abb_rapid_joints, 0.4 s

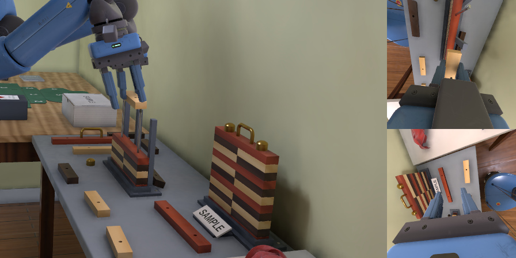R joints 30 0 132 0 -113 -116, 401 -399 304, 28 -16 -95, -96 5 -29, 44. L joints -34 22 92 -7 -108 121, 511 -40 250, 16 4 -99, 99 0 16, 30. Torso joints 830. Base. Camera 85 -1489 520, 38 90 -23, 93 -37 9
T_ROB_R: MoveAbsJ [29.7,0.1,131.7,0.1,-113.3,-115.6], vmax, fine, tool0;
T_ROB_R: g_MoveTo 44.3;
T_ROB_L: MoveAbsJ [-33.8,22.1,92.4,-7.3,-107.8,121.4], vmax, fine, tool0;
T_ROB_L: g_MoveTo 29.8;
Set_torso [830.2];
Set_base [0.0,0.0,0.0];

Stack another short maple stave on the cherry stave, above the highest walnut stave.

T_ROB_R: MoveAbsJ [29.7,0.1,131.8,0.1,-113.3,-115.6], vmax, fine, tool0;
T_ROB_L: MoveAbsJ [-32.8,23.8,89.0,-7.1,-106.0,120.9], vmax, fine, tool0;
T_ROB_L: g_MoveTo 0.0;
Set_base [0.2,0.0,0.0];
